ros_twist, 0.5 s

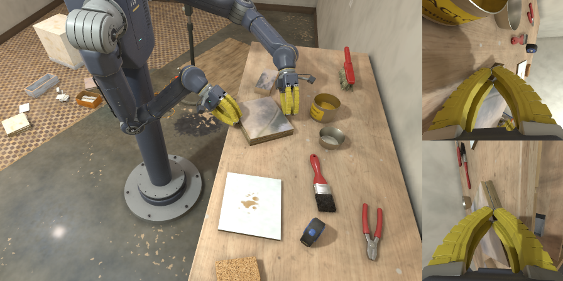R 483 -195 922, 78 -35 -52, -47 20 -86, 0. L 689 -135 921, 17 -79 -59, 11 -58 81, 0. Camera 493 -934 1640, -10 65 -75, 99 14 -1

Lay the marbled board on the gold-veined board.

right_twist: {linear: {x: -0.002, y: -0.001, z: -0.002}, angular: {x: 0.00, y: 0.00, z: 0.00}}
right_gripper: {position: 0.000}
left_twist: {linear: {x: 0.000, y: 0.002, z: -0.001}, angular: {x: 0.00, y: 0.00, z: 0.00}}
left_gripper: {position: 0.000}
